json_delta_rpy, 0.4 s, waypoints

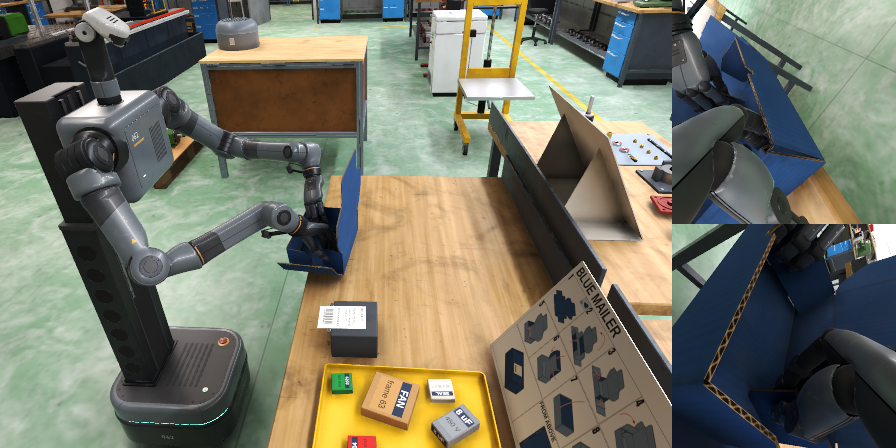R 625 -73 43, 46 -23 -86, 43 90 -1, 0, tips 15 40 122, 24 54 124, 6 52 124, -13 51 120. L 576 166 41, 31 7 -95, 5 99 10, 88, tips 17 6 124, 28 -99 124, 6 -98 125, -17 -99 121. Base. Camera 763 -1159 843, -8 84 -53, 100 8 -4

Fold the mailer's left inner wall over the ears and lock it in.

{"right": {"position": {"x": -0.9, "y": -1.7, "z": -19.5}, "rotation": {"roll": -0.3, "pitch": 1.8, "yaw": 0.1}, "thumb": {"thumb_x": 6.4, "thumb_y": 31.9, "thumb_z": -16.7}, "index": {"index_x": -1.0, "index_y": -18.1, "index_z": -8.9}, "middle": {"middle_x": 0.0, "middle_y": -10.2, "middle_z": -5.0}, "ring": {"ring_x": 0.0, "ring_y": -2.2, "ring_z": -1.0}}, "left": {"position": {"x": 2.2, "y": 1.1, "z": -2.6}, "rotation": {"roll": 0.1, "pitch": -0.1, "yaw": -0.1}, "grip": 0.85, "thumb": {"thumb_x": 0.0, "thumb_y": -5.0, "thumb_z": 0.0}, "index": {"index_x": 0.0, "index_y": 2.0, "index_z": 1.3}, "middle": {"middle_x": 0.0, "middle_y": 3.6, "middle_z": 0.0}, "ring": {"ring_x": 0.0, "ring_y": 5.0, "ring_z": 0.0}}}
